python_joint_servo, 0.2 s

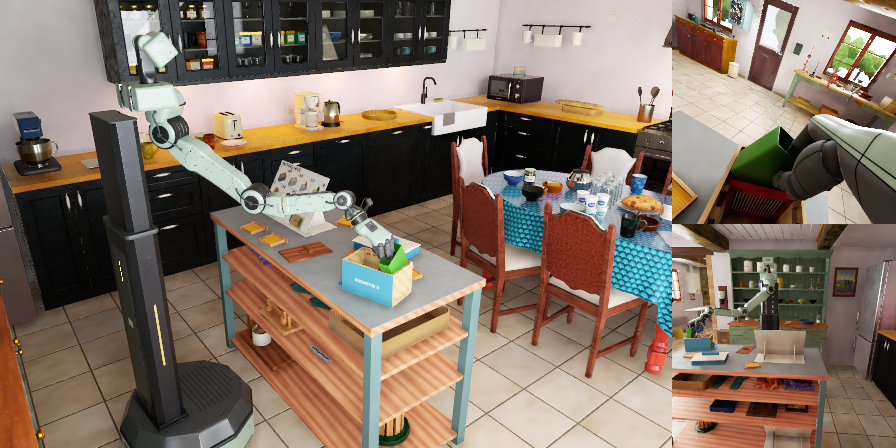R joints 54 49 51 -17 -58 45, 545 -693 165, 25 -11 -96, -2 -99 10, 0, tips 20 47 149, 23 63 150, 8 54 75, -14 52 67. Torso joints 732. Base. Camera -695 -1855 1007, 60 70 -39, 76 -65 -1
arm.servo_j([0.951, 0.848, 0.895, -0.290, -1.007, 0.777])
arm.gripper.move(0.000)
arm.move_thumb(0.020, 0.047, 0.149)
arm.move_index(0.023, 0.063, 0.150)
arm.move_middle(0.008, 0.054, 0.075)
arm.move_ring(-0.014, 0.052, 0.067)
torso.move(0.732)
base.move(0.000, 0.000, 0.000)

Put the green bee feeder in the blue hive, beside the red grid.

arm.servo_j([0.950, 0.851, 0.882, -0.293, -1.000, 0.781])
arm.move_thumb(0.021, 0.061, 0.144)
arm.move_index(0.025, 0.049, 0.145)
arm.move_middle(0.008, 0.053, 0.076)
arm.move_ring(-0.014, 0.051, 0.068)
